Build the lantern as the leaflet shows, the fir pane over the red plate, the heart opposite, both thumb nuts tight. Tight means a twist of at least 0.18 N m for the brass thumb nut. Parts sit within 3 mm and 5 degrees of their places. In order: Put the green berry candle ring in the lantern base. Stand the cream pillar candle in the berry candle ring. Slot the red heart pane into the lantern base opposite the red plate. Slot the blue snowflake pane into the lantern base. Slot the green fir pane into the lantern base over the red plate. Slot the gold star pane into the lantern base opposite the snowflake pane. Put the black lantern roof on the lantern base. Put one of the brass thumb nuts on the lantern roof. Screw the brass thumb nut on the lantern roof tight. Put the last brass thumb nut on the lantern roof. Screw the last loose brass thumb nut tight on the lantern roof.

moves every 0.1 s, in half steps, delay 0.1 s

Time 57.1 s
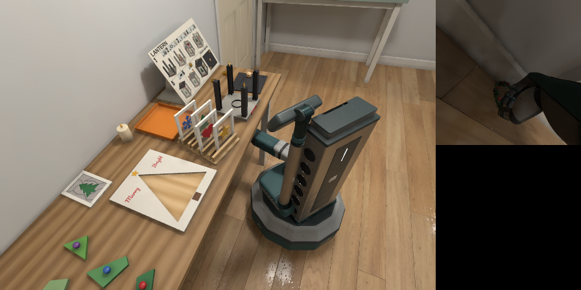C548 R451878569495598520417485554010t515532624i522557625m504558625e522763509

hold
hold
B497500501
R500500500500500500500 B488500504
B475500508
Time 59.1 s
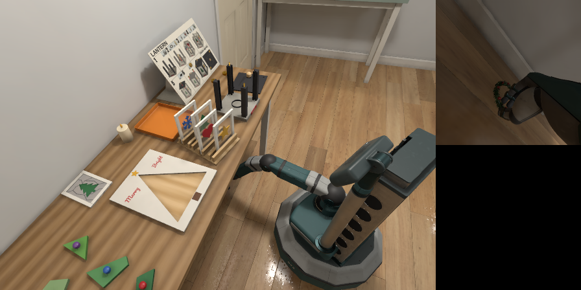C548 R467878497493598519410486542010t515532624i522557625m504558625e545763447

R544490502500504500500
R588480505500510500500
R605474502500512500500
R608476500500512500500
R607476497500512500500
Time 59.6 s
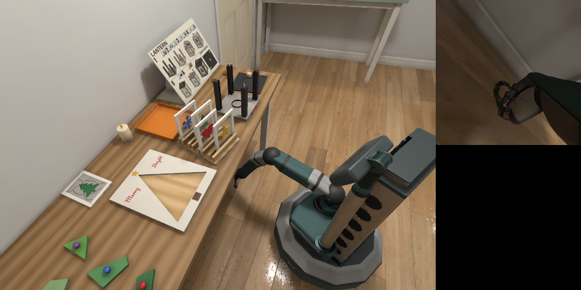C548 R487873497494598520414485548010t515532624i522557625m504558625e551749450

R607476494499512497500
R607476492499512497500
R607476488499512497500
R608476483499512497500
R607474481501512498500
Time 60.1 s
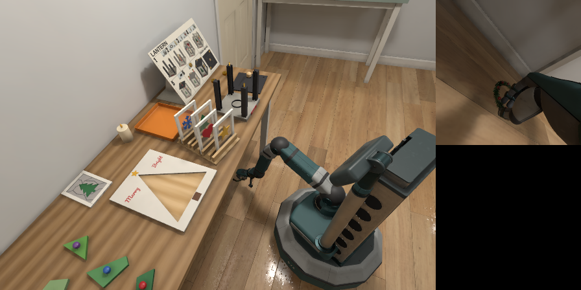C548 R516867494496598520419485557010t515532624i522557625m504558625e560734453

R607474481500512500500
R606476483498514499500
R607478492498518499500
R609478502500520500500
R606480517501522498500m501493497
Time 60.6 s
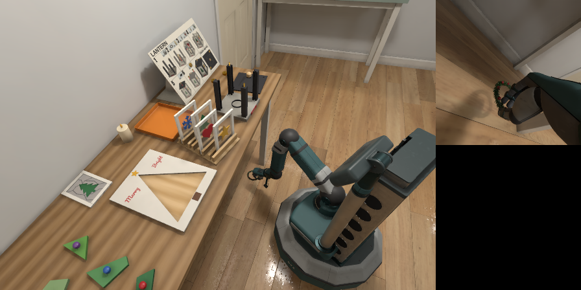C548 R544860491499598520429485569010t515532624i522557625m504558625e572724457

R606482530499524497500
R604486538498528499500
R604488542500528500500
R607490542501528498500
R608490540501528498500
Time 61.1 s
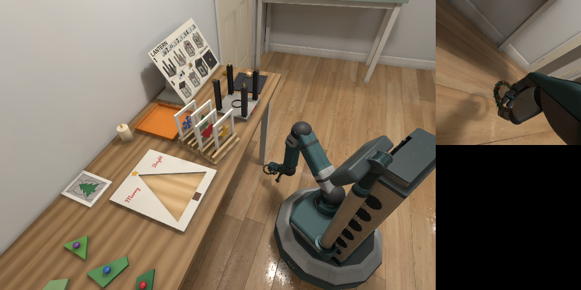C548 R571856499504598519448486584010t516532624i522557625m505558625e589720463

R609490534500528500500
R611488528500530500500
R612488522501528498500
R611490517501528498500
R601490509500526500500
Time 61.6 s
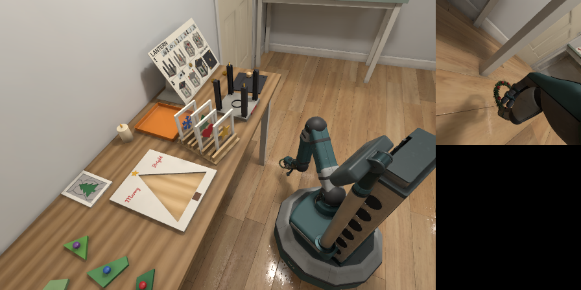C548 R599853506509598518471485595010t516532624i522557625m505558625e606717466

R585492506498522499500
R562494503499514497500
R539496502501508498500
R522498500
R509500500500502500500
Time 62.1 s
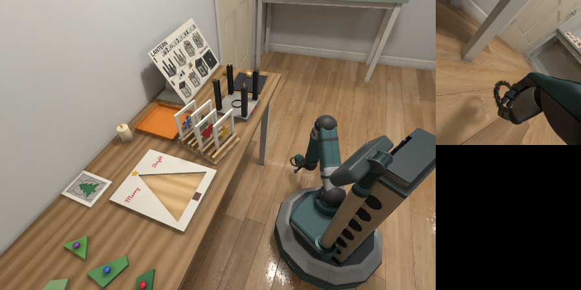C548 R612852506511598516483486597010t516532624i522557625m505558625e615716465

hold
hold
R502498501
R500494500
R500488500e499488502
R500480500e500480504
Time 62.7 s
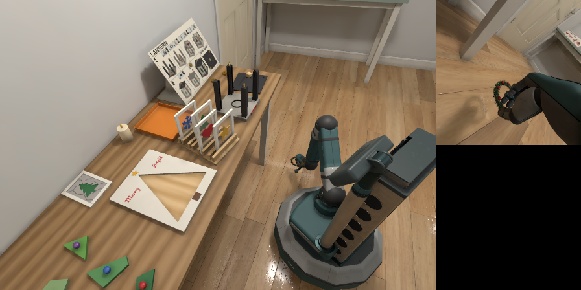C548 R613851506511598516483486598010t516532624i522557625m505558625e615714465

R500474500e501474503
R500470500e500470500
R500462500e500462500
R500456500e500456500
R500450500e500452496
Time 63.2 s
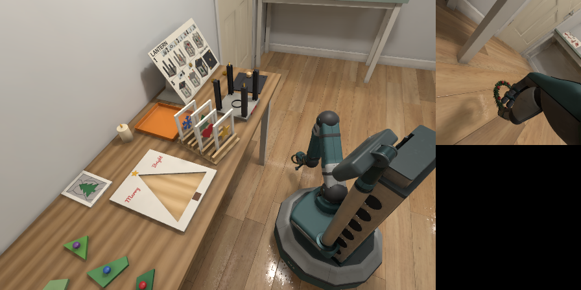C548 R613842506511598516483486598010t516532624i522557625m505558625e615705465

R500448500e499450493
R500450500t502516495i498491497e501450494
R500456500e501456498
R500460500e500460500
R500460500e500460500
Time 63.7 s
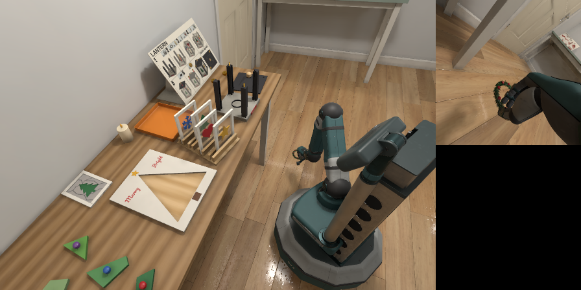C548 R613829506511598516483486598010t516533624i520557625m505557625e615692464

R500462500e501462503
R500460500e501460503
R500458500e500458500
R500458500e500458500
R500458500e500458500
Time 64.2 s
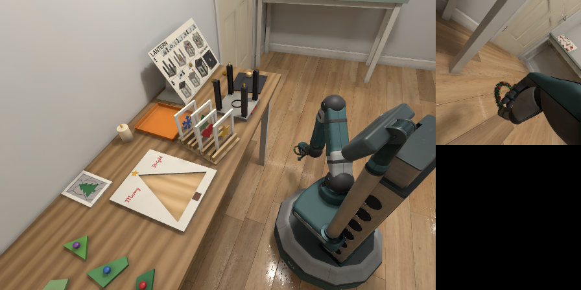C548 R613818506511598516483486598010t516533624i520557625m505557625e615681464

R500458500e500458500
R500456500e501456498
R500458500e500458500
R500460500e501460503
R500458500e500458500
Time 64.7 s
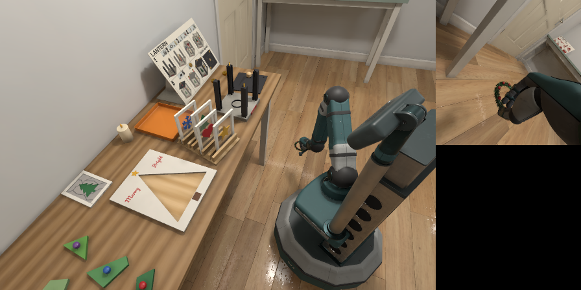C548 R613807506511598516483486598010t516533624i520557625m505557625e615670464

R500456500e501458498
R500458500e500458500
R500460500e501460503
R500458500e500458500
R500458500t500516495i500491497m499495498e500458500
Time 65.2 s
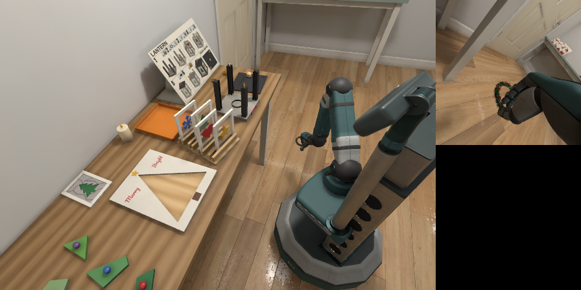C548 R613795506511598516483486598010t516533624i520557625m505557625e615658464

R500456500e501456498
R500458500e500458500
R500456500e500458500
R500460500e501460503
R500458500e501460503
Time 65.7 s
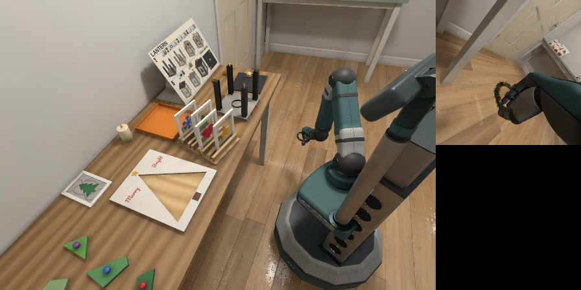C548 R613784507511598516483486598010t515533624i520557626m504557625e615647464

R500456500e500456500
R500454500e501456498
R500458500e500458500
R500458500e500458500
R500458500e500458500
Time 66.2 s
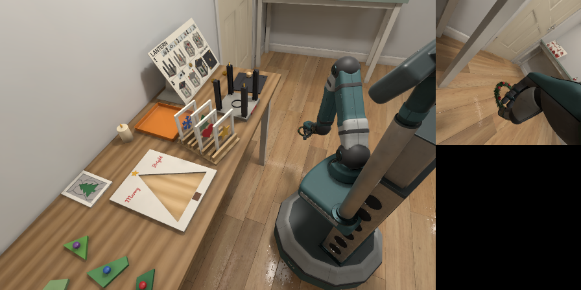C548 R612772506511598516483486598010t515533624i520557626m504557625e615635464

R500458500e500458500
R500458500e500460500
R502458501e500460500
R500458500e500458500
R500460500e499460502
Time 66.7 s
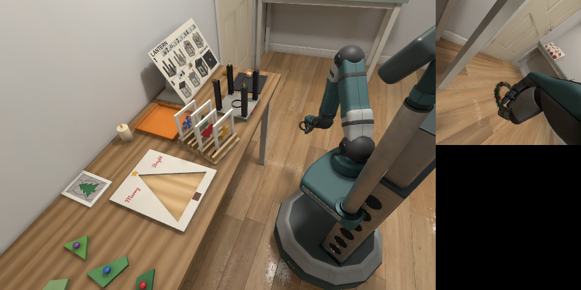C548 R613761507511598516483486598010t515533624i520557626m504557625e615624464

R500464500e500464504
R500470500e500470509
R500476500e501476507
R500484500e501484503
R500490500e500490500
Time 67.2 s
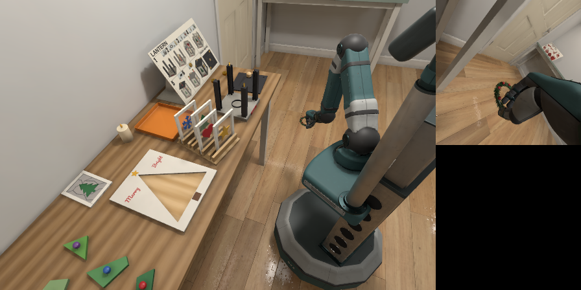C548 R613753506511598516483486598010t515533624i520557626m504557625e615617466

R500494500
hold
hold
hold
R500496500t500515495
R500490500e501490498
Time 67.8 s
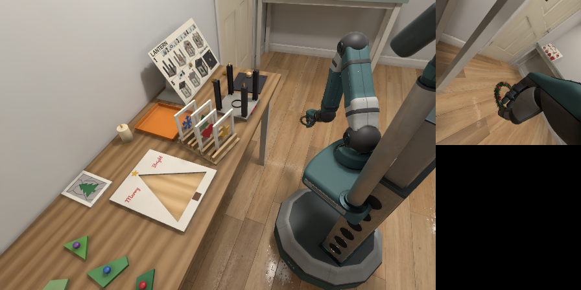C548 R613752507511598516483486598010t515533624i520557626m504557625e615616465

R500482500e500482500
R500476500e499476502
R500470500e500470500
R500460500e501462498
R500454500e500454496
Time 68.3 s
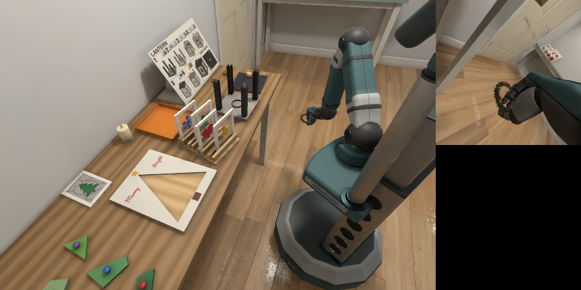C548 R613746507511598516483486598010t515533624i520557626m504557625e615608465

R500448500e501450494
R500448500e501450494
R500454500e501456498
R500458500e500458500
R500458500e500458500
